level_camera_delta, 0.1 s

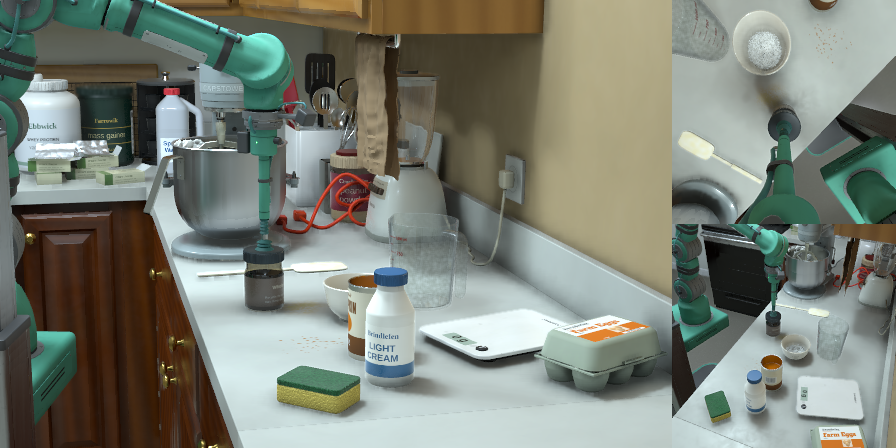R -118 423 1826, 0 100 0, -47 0 -88, 0. Camera 523, 0 20 98, 100 0 0

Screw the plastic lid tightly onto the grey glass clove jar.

R500508499500500500500
